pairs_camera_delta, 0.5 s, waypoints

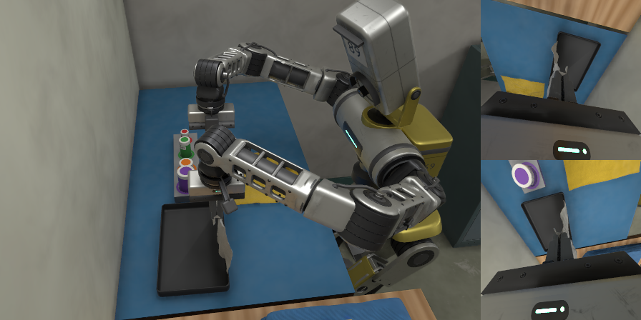R -72 -28 1063, -1 82 58, 100 -5 8, 2. L -51 115 899, -3 68 74, -99 5 -9, 2. Base. Camera 1724, 0 -75 -66

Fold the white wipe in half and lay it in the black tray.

R: position x=-98 y=+3 z=-8 rotation rx=-0.7 ry=-6.4 rz=+7.1 grip=+1 | L: position x=-99 y=+3 z=-9 rotation rx=-1.1 ry=-6.2 rz=+7.2 grip=+1 | base forward=+0 left=+0 turn_left=+0.0
